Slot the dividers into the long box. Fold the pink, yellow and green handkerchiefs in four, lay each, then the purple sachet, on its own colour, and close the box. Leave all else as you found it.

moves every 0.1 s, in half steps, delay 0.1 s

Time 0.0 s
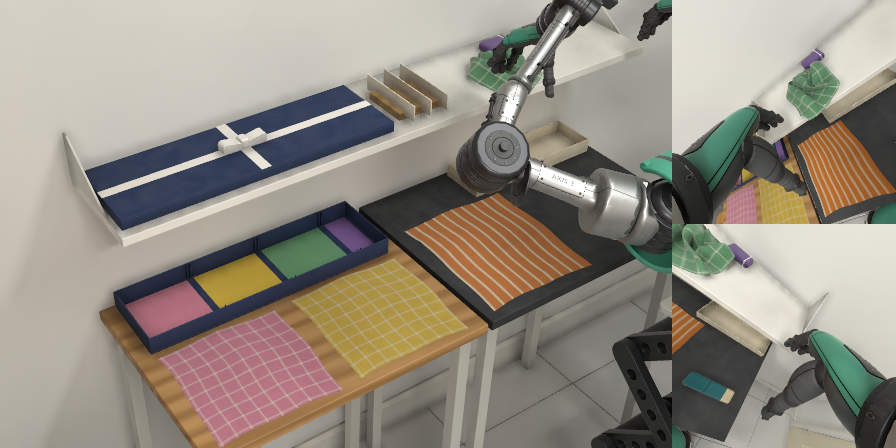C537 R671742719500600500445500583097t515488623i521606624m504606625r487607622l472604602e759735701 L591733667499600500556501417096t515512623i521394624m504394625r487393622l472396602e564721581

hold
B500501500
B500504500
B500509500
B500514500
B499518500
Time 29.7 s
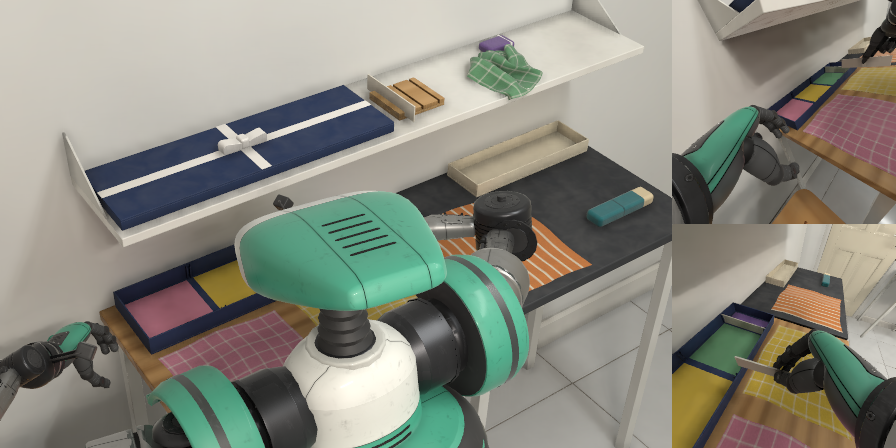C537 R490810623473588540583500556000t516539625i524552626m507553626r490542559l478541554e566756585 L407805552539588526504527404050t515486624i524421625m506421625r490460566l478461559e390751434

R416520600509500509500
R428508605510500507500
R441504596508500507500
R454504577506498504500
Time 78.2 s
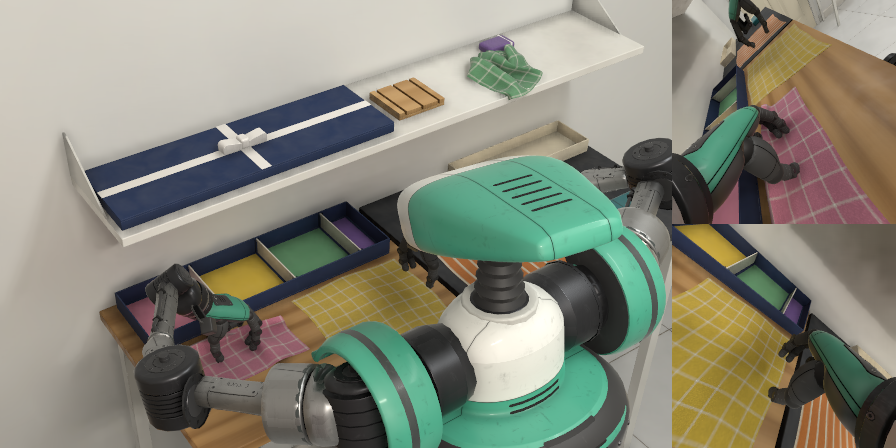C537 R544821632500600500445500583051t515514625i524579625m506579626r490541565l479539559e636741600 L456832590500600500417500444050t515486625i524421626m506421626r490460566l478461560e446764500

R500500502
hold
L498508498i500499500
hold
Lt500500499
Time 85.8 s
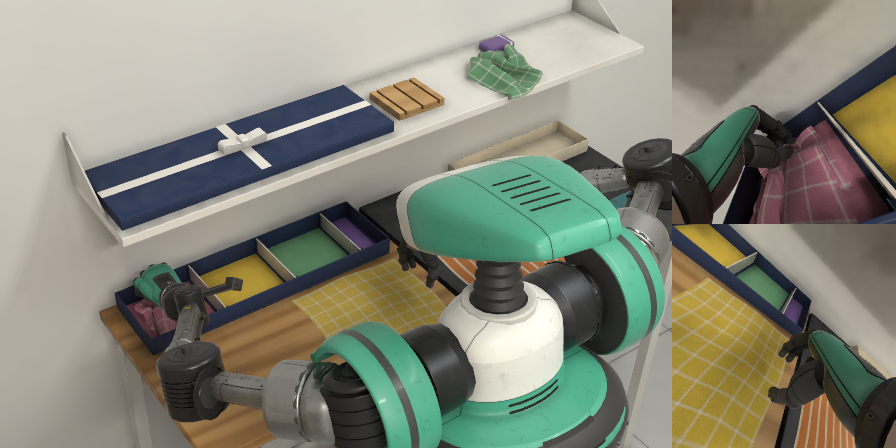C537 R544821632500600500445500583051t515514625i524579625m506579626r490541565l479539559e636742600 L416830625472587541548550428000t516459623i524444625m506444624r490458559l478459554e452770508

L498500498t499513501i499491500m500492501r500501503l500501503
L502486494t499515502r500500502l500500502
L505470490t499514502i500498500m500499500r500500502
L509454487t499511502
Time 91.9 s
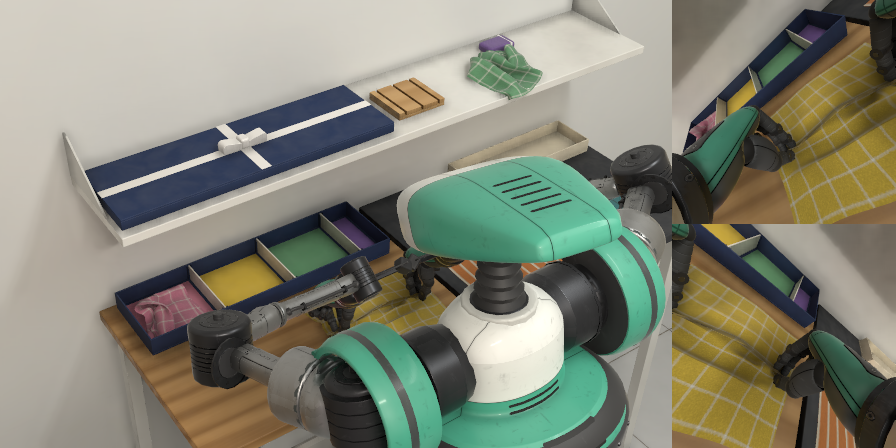C537 R544832632500600500448500585002t515535625i523554625m507549625r490541565l479539559e633746602 L503832606500600501552500415000t515465626i525451625m507451626r490460566l479461560e461766522

Rt500507500 Lt501484495i497506498m499507497r500500498l500499498
Rt500504499 Lt502478492i496509496m498510495r500500497l501500497
R502510502t501511497i499496499m499494498 Lt502477492i497510496
Rt501518494i499492498m499491496r500500497l500500497 Li497510496r500500497l501500498
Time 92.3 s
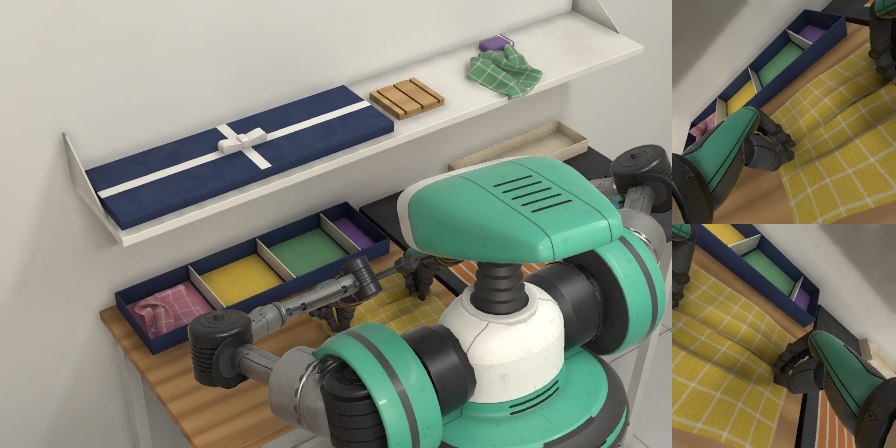C537 R544832632500600500447500585000t515536626i523553625m507548626r490541565l479539559e633746602 L503832607500600501552500415000t515464625i524451625m504453625r490460563l479461557e461766522

R502508500t502522492i498491497m498490494l501500497 Lr500500497l500500498
R502508500r500500497 Li496509496l500500498
Rr500500497l501501498 Lr500500497l500500498
Rl501501498 Ll500499498
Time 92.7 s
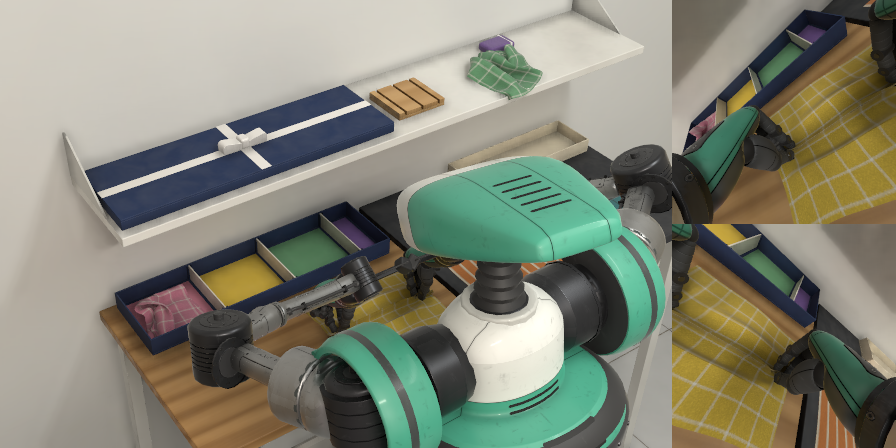C537 R544832631500600500447500585000t515537625i523552625m502547625r490541561l479540555e633746602 L503832607500600501552500415000t514464625i523453625m504454625r490460559l479460553e461766522

Rr500500497l500500498 Lr500499497l500499498
Rr500501497l500500498 Ll500499498
R502506502l500500498 L498508498r500499498l500499498
R502494502r500501497l500501498 L498496498
R504476500500498500500l500501498 L498480496498498502500r499499499l500499499
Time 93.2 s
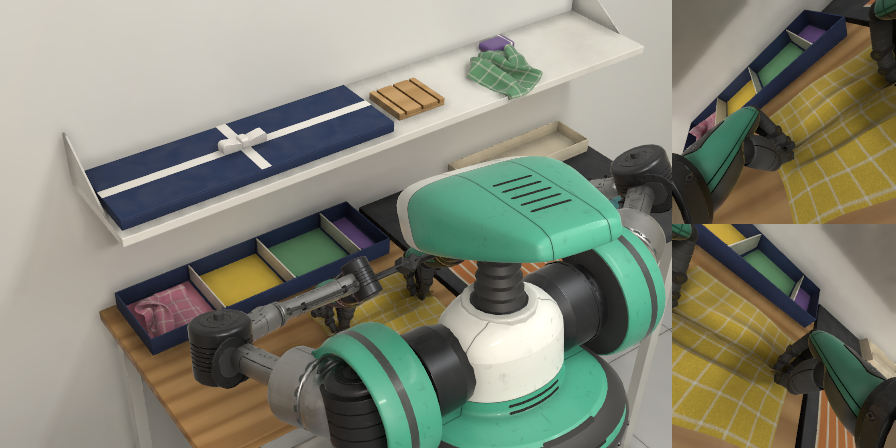C537 R544832632500600500447500585000t516538625i523552625m502547625r490542557l479541552e633746602 L503831607500600500552500415000t514464625i523453625m504454625r490459557l478459551e461766522

R504448496500496500500m503492496r500501498 L502452494498496502500
R507424490500496500500l500501499 L509426489498494500500r500499499
R511412481498496498500r499501499 L514414479r500498499e488462501
R516412473496496498500 L520416467496498498500e490460501
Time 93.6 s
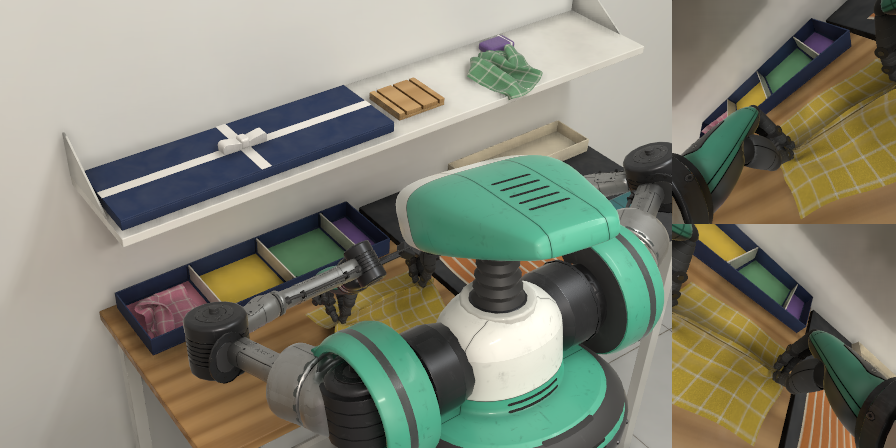C537 R546819630500600500445500584000t519538625i523553625m508548626r490542556l478542551e639742599 L505819604500600500555500416000t514464625i523453625m504454625r490458556l478458551e459761522

R520420467494498498500 L525420462494498498500
R525432464494500496500 L527430458492498497500
R520458469494500496500 L523456464494500498500
R513486481 L514486477
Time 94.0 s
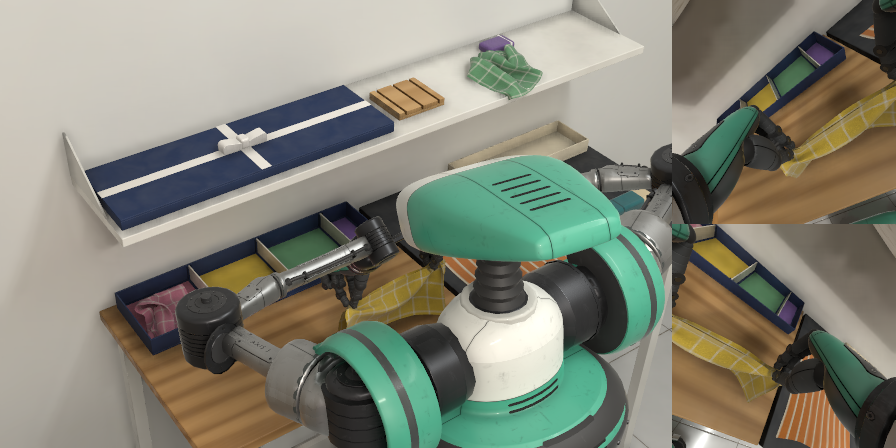C537 R550805623502600497445504583000t519538625i523553625m508548626r490543556l478542551e646740594 L510805596502600497556496417000t514464625i523453625m504454625r490457556l478458551e457756522

R500518498 L502518496
R491540513 L491540515
R480552531500500500500 L482554531
R475554540502500502500 L475556540502500502500
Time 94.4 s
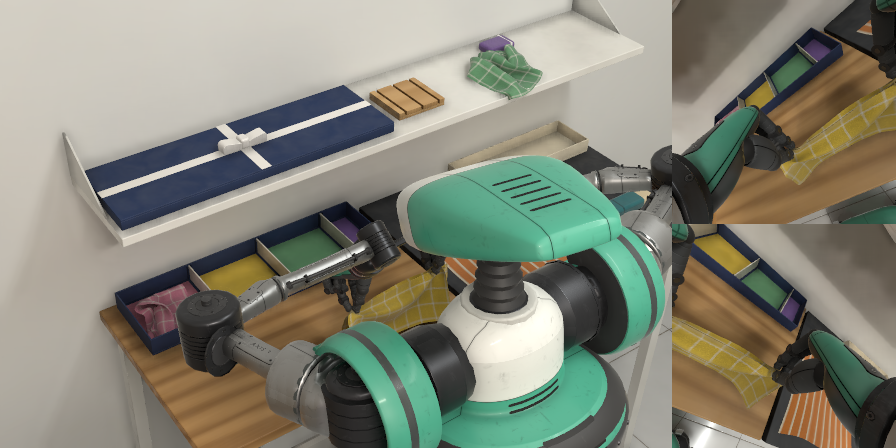C537 R549811625503600496445505583000t519538625i523553625m508548626r490543556l478542551e643741596 L509812598502600496555495417000t514464625i523453625m504454625r490457556l478458551e458759522

R471552546504500502500e454500529 L471552546504500502500e510514507
R468550550504500502500 L466548550504500502500e511512509
R464546554504500502500 L464546552504500502500e513514509
R466544552504500502500 L464546552506500502500e515516509
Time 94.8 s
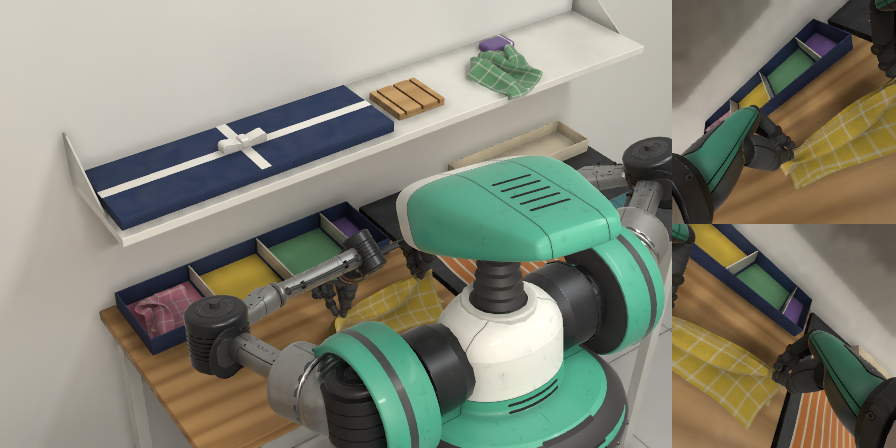C537 R542822635502600497445503583000t519538625i523553625m508548626r490543556l478542551e633741602 L502822608501600497556497417000t514464625i523453625m504454625r490457556l478458551e461762524

R466540552504500502500 L466542552
R468536550504500502500 L468538550
R471530546 L471532546
R473524540502500502500 L475526540t503479492
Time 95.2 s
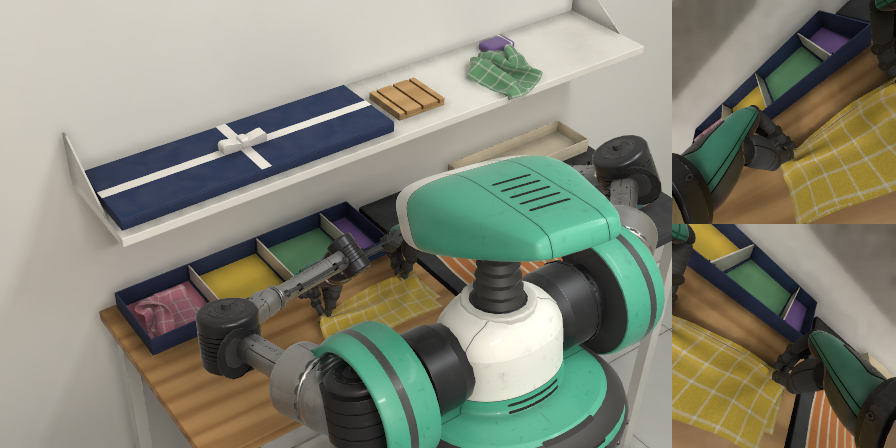C537 R535830646501600499444501583000t519538625i523553625m508548626r490543556l478542551e623744606 L495831619500600498555498417000t514464625i523453625m504454625r490457556l478458551e465765526

R480516531502500502500t498513495i499496498m498497497r500499502l500499501 L480516531t502485495i499502499m502502498r500501502l500501501
R489510519t497500498i500505500m499508499r500498506l501498505 L487510519t502498498i501490502m502491500r500501504l500501503
R495506510t496491499i500511500m500517500 L493506508t501507499i501484502m502481501r500502508l501503506
R498498504t496499500i500501500m500506500l501499506 L498502502t501497499i501491501m501494500r500501505l501502507
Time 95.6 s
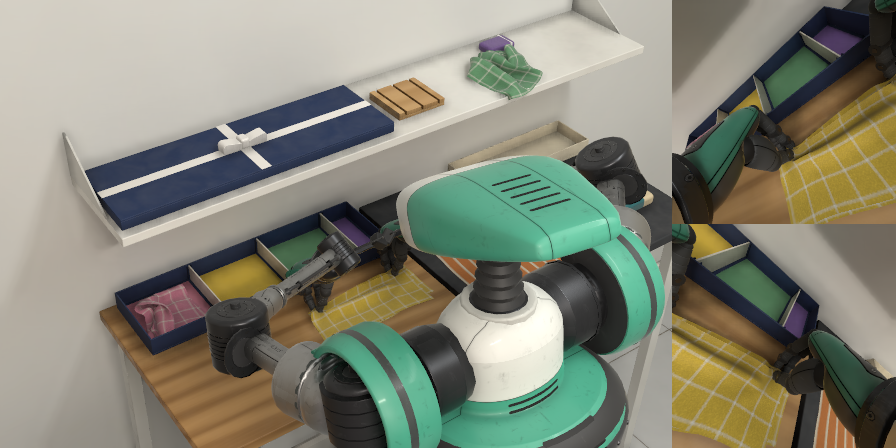C537 R532832650500600499444501583010t516535624i523560625m507559625r490541561l479540556e618745607 L492832623500600499555499417006t515465624i523446626m506442626r490459562l479461555e467766528

R500482502t498495501i500503500m500506500r500500502l500499504 L500488502t501502500i500493498m501495500
R502466500t499493501i500506500m499507500r500500502 L500472502502502500500t501506500i500487498m500495499r500500502
R508450501500502502500t500486500i500513500m500514500r500500502 L506456500502512500500t500514500i500485499m500487500e486474499
R518442499498504502500t500499500i500501500m500501500r500500502l501500501 L516452499500526500500t500516500i500485500m500485500r500500502l500500501
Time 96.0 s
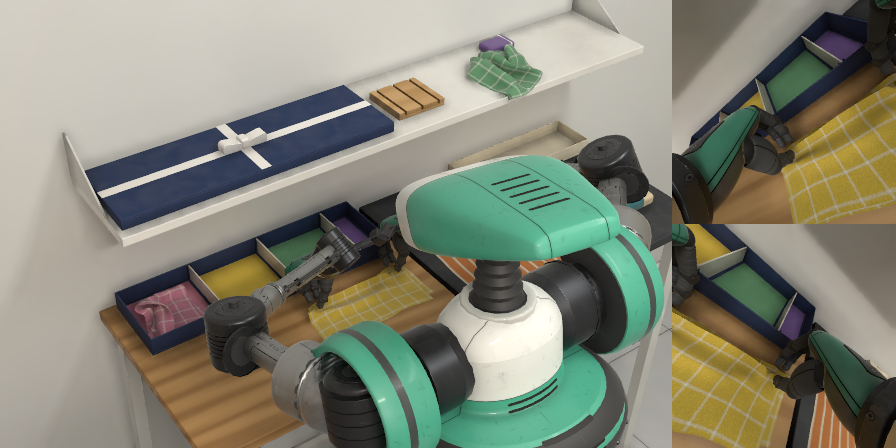C537 R533826650500600500445500583023t515528625i524566626m506566625r490540563l478539559e621743606 L493827623500600500553500415021t515470624i523434624m506436625r490459564l479461559e465764527

R532444500496506504500t500498500i500502500m500501500r500500502 L528464502500548500500t500511500i500492501
R546450499496506506500t500495500i500505500m500504500r500500502 L540482505500568500500t500505500r500501501
R556456500493508508500t500487500i500513500m500513500 L548494504500582498500r500501501
R560456500493510508500t500488500i500512500m500512500 L552496504500586498500e494494496
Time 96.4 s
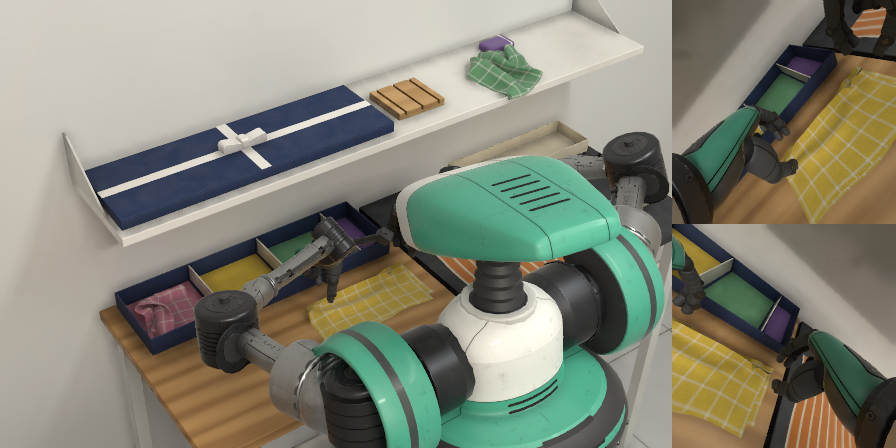C537 R541816650496600497449500586036t515522625i524572626m507572626r490540566l479539560e632740602 L500823624499600499513499401040t515481624i523426625m506426625r490460566l478461560e463761526

R560456500493510508500 L552496504502588498500
R560456500493510508500 L552496506502590498500
R560458500493510508500 L552498506502590498500
R560458500494510506500 L550498506502588496500
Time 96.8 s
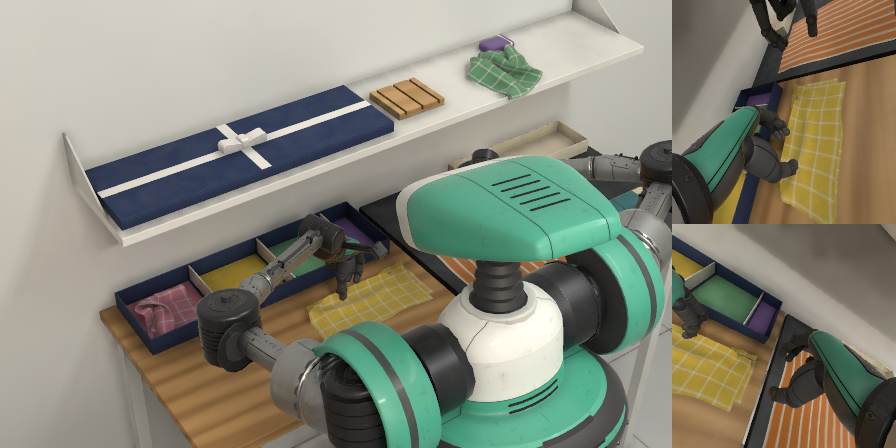C537 R553807650490599493455501589050t515515625i524579626m507579626r490540566l479539560e644741595 L510822625498600499452499412040t515481624i523426625m506426625r490460566l478461560e466762528

R552464500494508506500 L546500503500578496500
R542470499494506506500 L538500503500564498500
R526480500496504504500 L524500502500542500500
R514488501 L512500501500522500500
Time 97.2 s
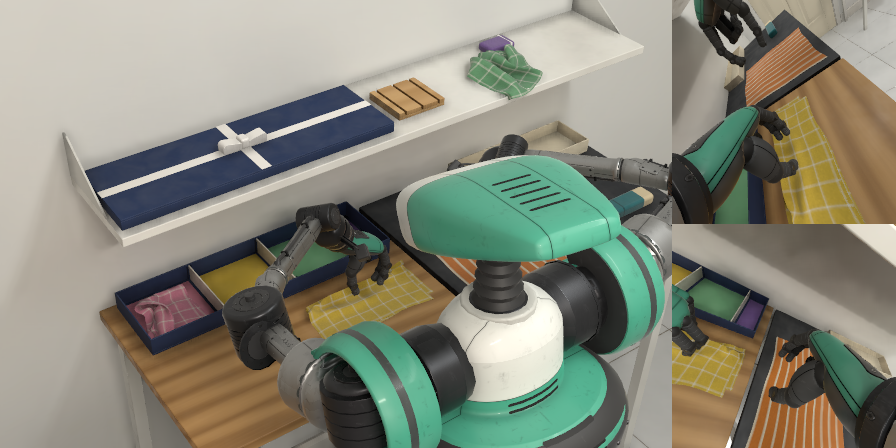C537 R562801650485598490459503591050t515514625i524579626m507579626r490540566l479539560e652742590 L518822626499600499418499443040t515481624i523426625m506426625r490460566l478461560e476766534

hold
hold
hold
hold
L498504500t500503500i500497500m500497500
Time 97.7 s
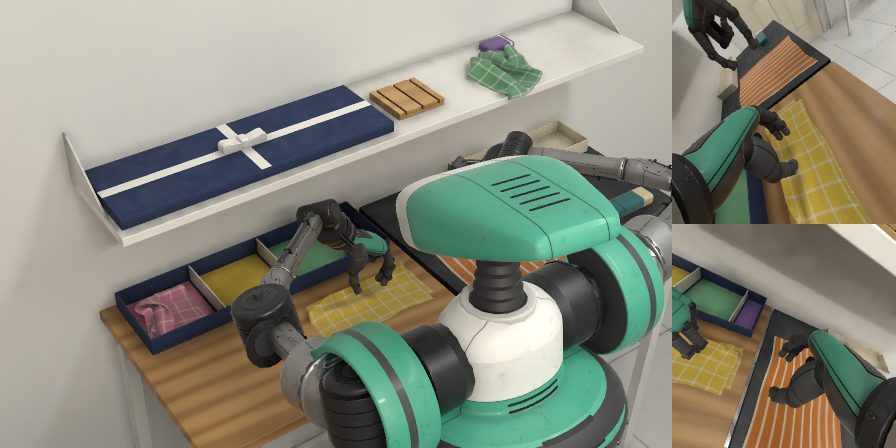C537 R562800650486598490459503591050t515514625i524579626m507579626r490540566l479539560e652742589 L518822626500600499417499445040t515481624i523426625m506426625r490460566l478461560e477766535

L494528506502502500500
L489550509502504500500
L491554507
L496540504500502502500
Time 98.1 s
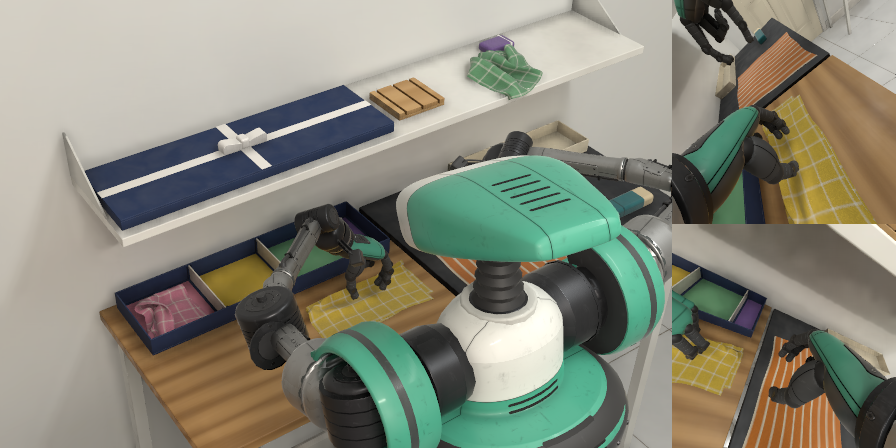C537 R562800650486598490459503591050t515514625i524579626m507579626r490540566l479539560e652742589 L517830627500600500416500446046t515483624i523423625m506423625r490460566l478461560e481769536

L498526500
L498514500
L498514498500500500500
L498512500m500499501
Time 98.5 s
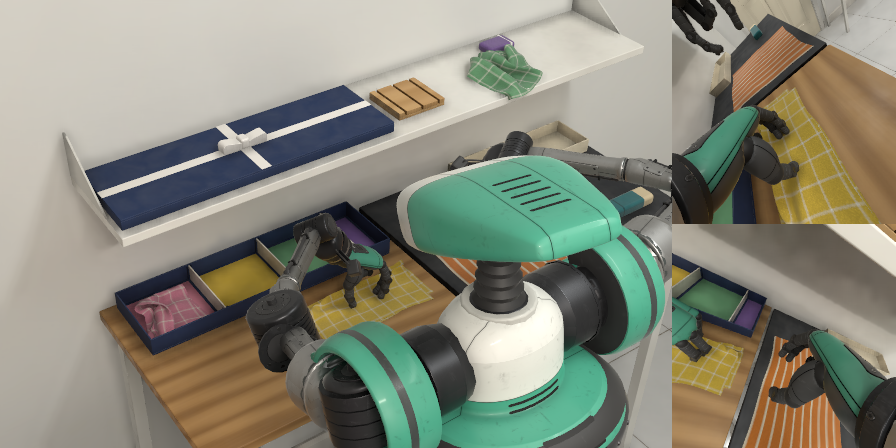C537 R562800650486598490459503591050t515514625i524579626m507579626r490540566l479539560e652742589 L517832627499600500416500446046t515484624i523423625m506423625r490460566l478461560e483770536

hold
hold
Lt500500501i501499501
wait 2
L498512498t500495500i500505500m500505500
L498510498i500506500
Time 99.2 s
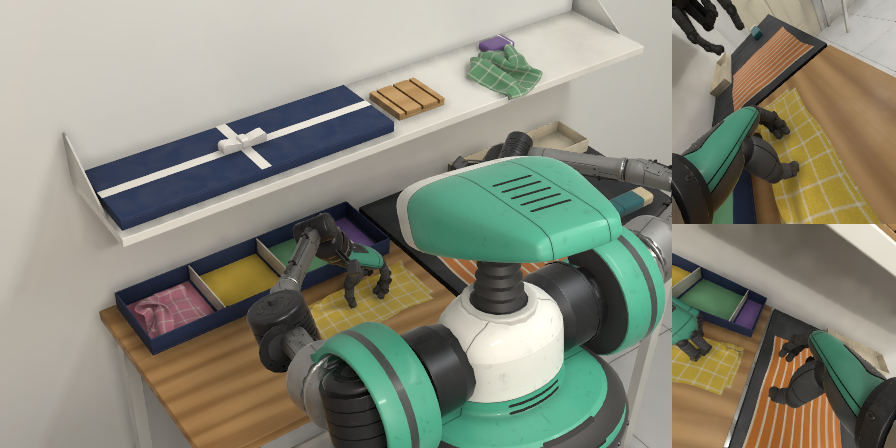C537 R562800650486598490459503591050t515514625i524579626m507579626r490540566l479539560e652742589 L517832627500600500416500446045t515484625i524424626m506424625r490460566l478461560e483770536

Lt500495500m500505500
L498508498t500494500i500506500m500505500
Li500506500m500505500
Lt500494500i500506500m500505500
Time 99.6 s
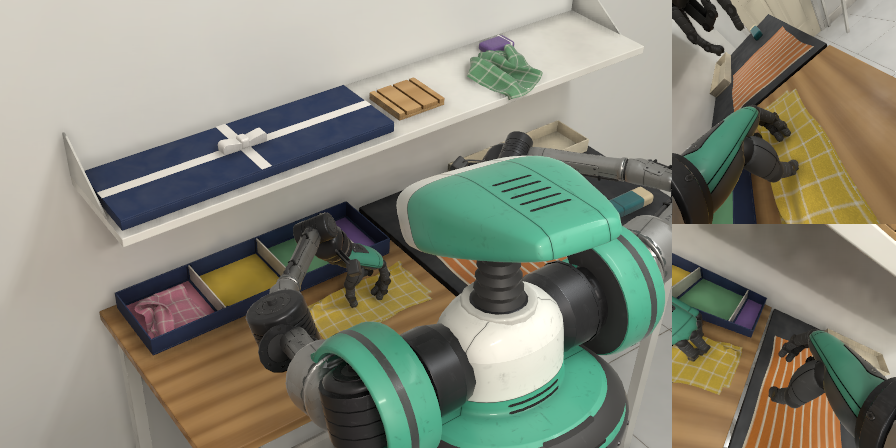C537 R562800650486598490459503591050t515514625i524579626m507579626r490540566l479539560e652742589 L517832627500600500416500446036t515480625i524429626m506430625r490460566l478461560e483770536

Lt500494500i500506500m500505500
Lt500494500i500507500m500505500
Lt500493499i500507499m500505500
L498508500t500493499i500507499m500505500
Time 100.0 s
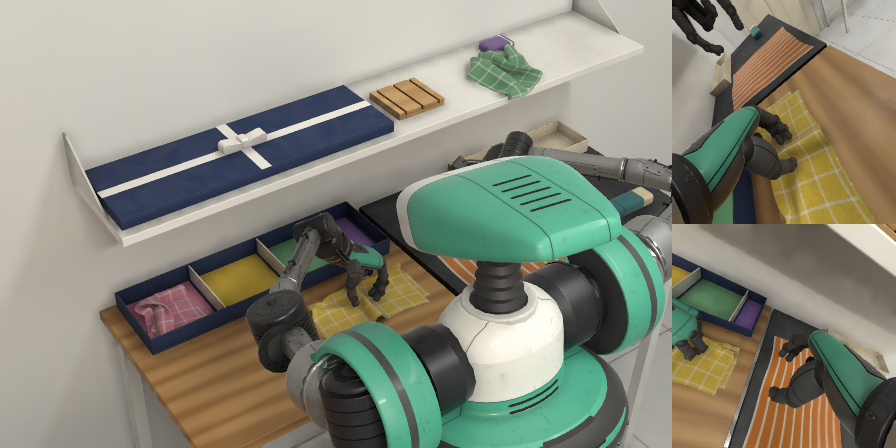C537 R562800650486598490459503591050t515514625i524579626m507579626r490540566l479539560e652742589 L517832627499600500416499446023t515475625i524437626m506437625r490460566l478461560e483770536

Lt500493500i500506500m500505500
Lm500505500
Lt501495500i500505500m500505500
Lt501493500i500506500m500505500
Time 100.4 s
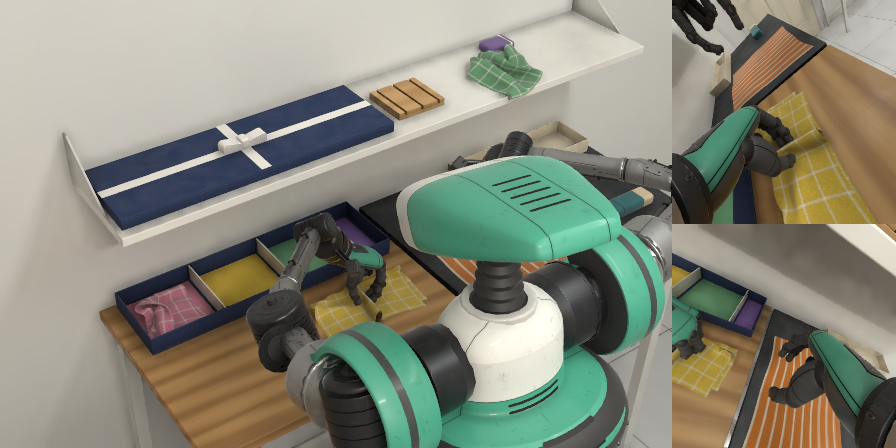C537 R562800650486598490459503591050t515514625i524579626m507579626r490540566l479539560e652742589 L517832627499600500416499446012t514470625i524443626m506443625r490460566l478461560e483770536

Lt501492499i500506500m500505500
Li499506500m500505500
Lt500498499i499507498m500506499
Lt500494499i499503499m500503499
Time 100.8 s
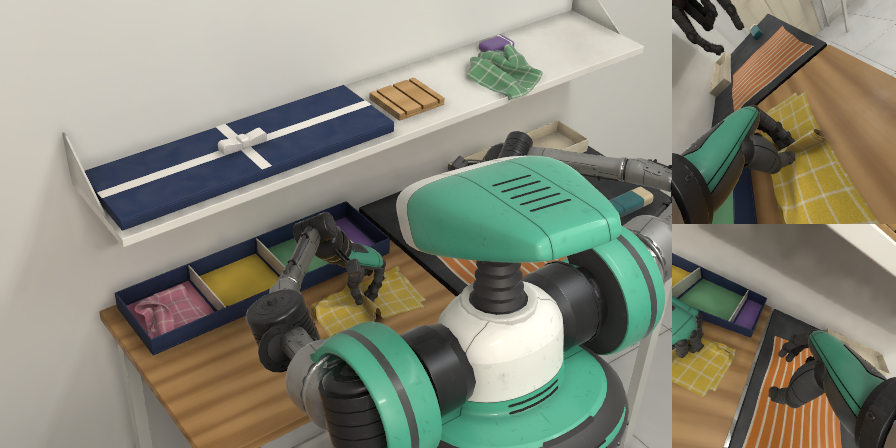C537 R562800650486598490459503591050t515514625i524579626m507579626r490540566l479539560e652742589 L517832627499600500415499447004t515467625i524449626m507447626r490460566l478461560e483770536

Lt501487496i499504498m499504497r500500498l501499498
Lt502480494i498506498m499506497r500500497
Lt502478492i498507497m499507496l501500497
Lt502479493r500500497l501500497
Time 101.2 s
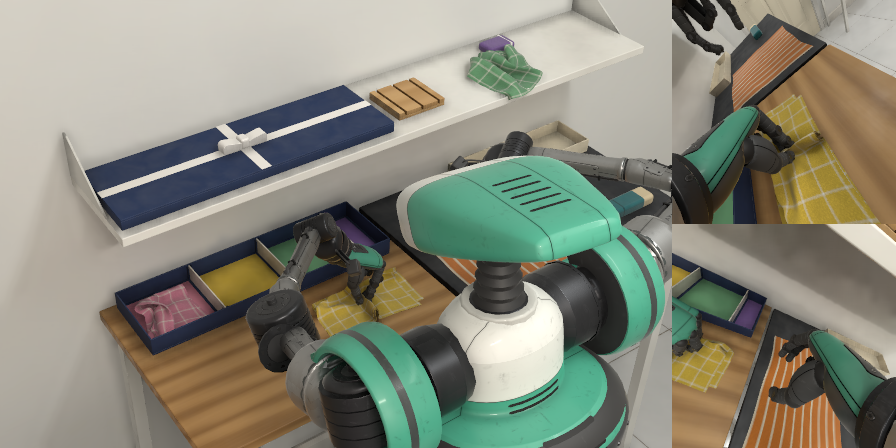C537 R562800650486598490459503591050t515514625i524579626m507579626r490540566l479539560e652742589 L516832627499600500416499447000t515466625i523452625m506449624r490460564l479460558e483770536

Lr500500497
Lr500500497l500500498
Lr500500497l500500498
Ll500500498
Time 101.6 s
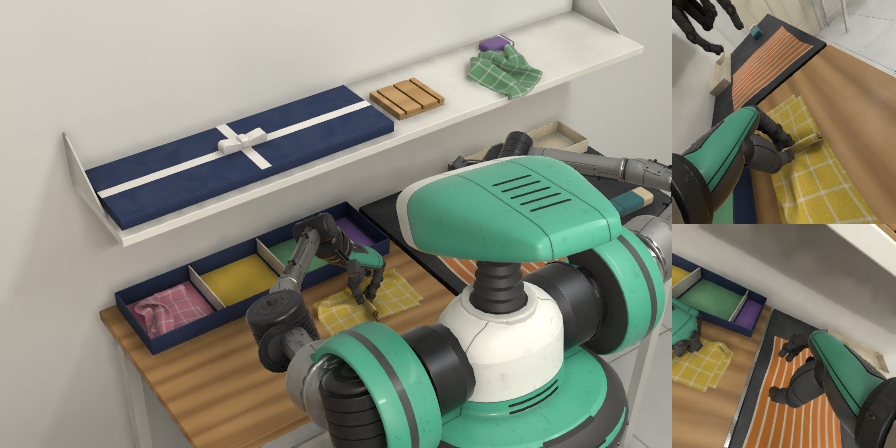C537 R562800650486598490459503591050t515514625i524579626m507579626r490540566l479539560e652742589 L517832627499600500415499447000t515465625i524452625m506449624r490460560l479461555e483770536

Lr500499497l500499498
Ll500499498
hold
L500502498r499499499l500499499
L500490496l500499499
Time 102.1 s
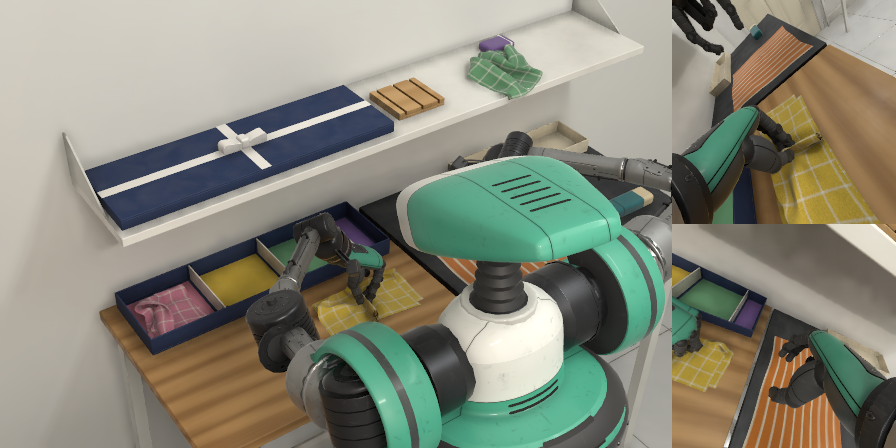C537 R562800650486598490459503591050t515514625i524579626m507579626r490540566l479539560e652742589 L517832627499600500416499447000t515464624i524451625m506450624r490459557l478459552e482770536

L502470494r500499499e478484496
L505444492r500498499e468472496
R500490498502502500500 L501428486500494500500
R500476496502508500500 L492424477500482500500
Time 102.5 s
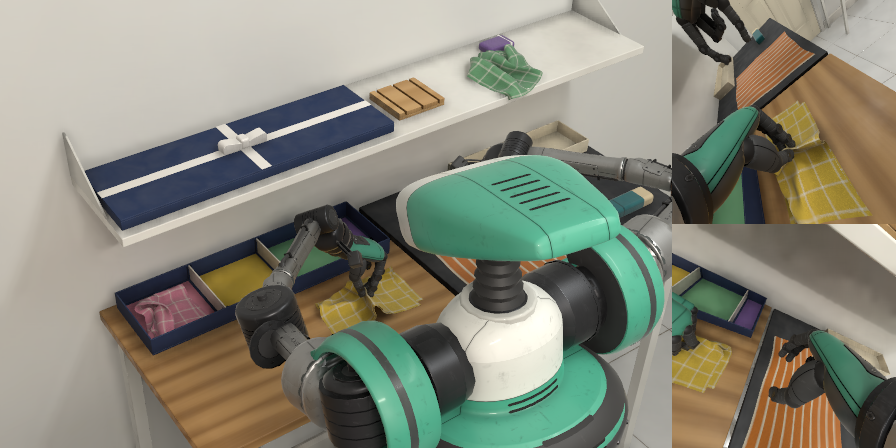C537 R562799650485598491460503592050t515514625i524579626m507579626r490540566l479539560e652742589 L517821625499600500417499444000t515464624i524451625m506449624r490457556l478459551e476766534

R498450494504514498500 L474432466500464500500
R495422492506522496500 L453446452500442500500
R493398489508528497500 L438458441498424498500
R493386487508530497500 L433464435498414498500
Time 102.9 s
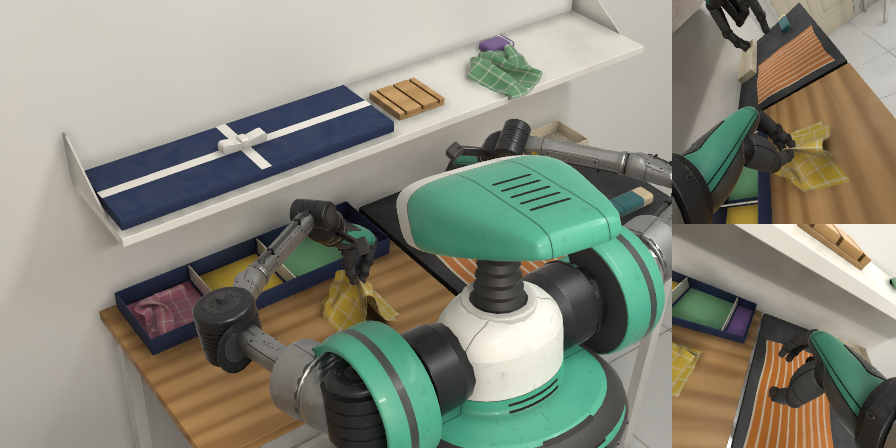C537 R562783649486599497476499597051t515514625i524579626m507579626r490540566l479539560e652740589 L507810615499600500448499414000t515464624i524451625m506449624r490457556l478459551e458759522

R495382488508532495500e479458512 L433466435498412498500e433456427
R495380490508532495500 L431466435498412500500
R493380489508532495500 L430466437498412500500
R493386487508532495500 L430468441498410500500
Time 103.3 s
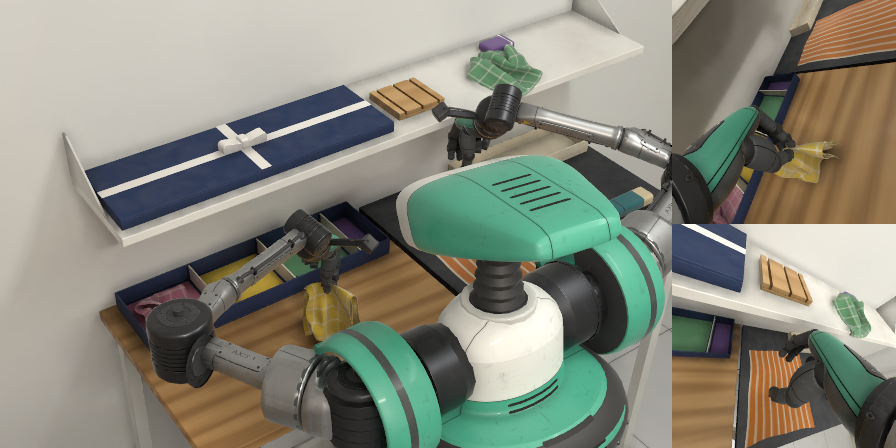C537 R561762647488599505495494600051t515514625i524579626m507579626r490540566l479539560e647732592 L495804603500600500500500400000t515463624i524451625m506449624r490457556l478459551e447752508

R493398489508528495500 L433478453502416500500
R494420494506522496500 L440498474504428502500e495496490
R490446499502520498500 L450520500508444507500e503504508
R481468511500524500500e459462511 L458536531513462511500e512516523
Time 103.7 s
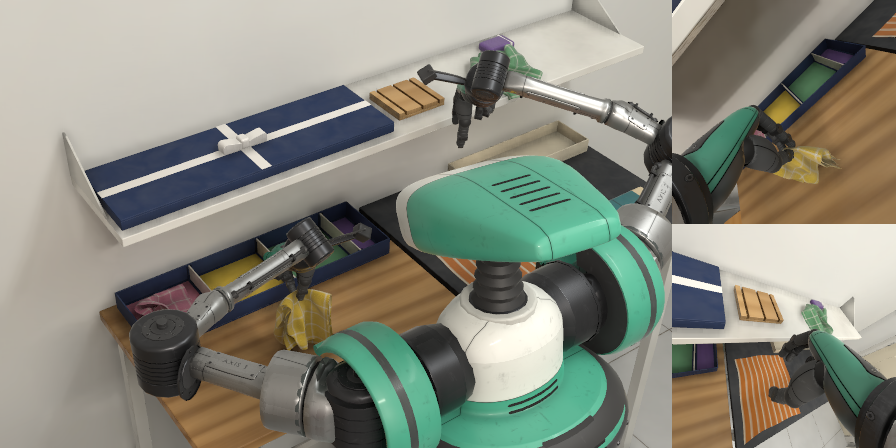C537 R559745646492599512514490598051t515514625i524579626m507579626r490540566l479539560e640724595 L482804598497600506551507414000t515463624i524451625m506449624r490457556l478459551e445751504

R468478522498532502500t500506500i500495500m500495500 L462546551519478513500e516526525
R451474533498546506500 L459542561523490516500
R441472538498554506500t500506500i500494500m500495500 L457536563525496518500
R441474536498552506500t500502500i500499500m500499500 L457534565525498518500
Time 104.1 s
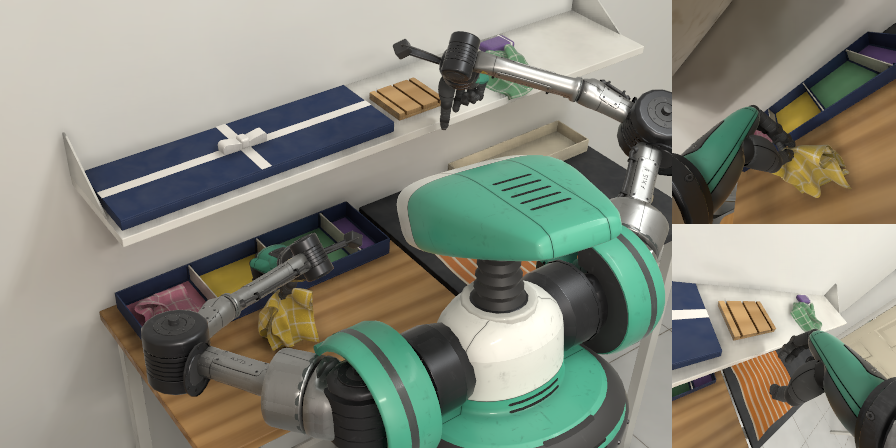C537 R551740651492599512541493591040t515520625i524575626m506575625r490540566l479539560e624715598 L474810609487597519556523420000t515463624i524451625m506449624r490457556l478459551e448756508

R454480529498542504500t501507499i500496499m500496499r500500499l500500499 L455530567525500516500e518524523
R473486518500526504500t500501500i500499500m500499500r500500501l500501500 L455524569523500514500
R489494509500514502500t501507498i500495499m500496499r500500499l500500499 L457520569519500513500
Rt500499500i500499500m500499500r500500501l500500501 L457520569515500511500
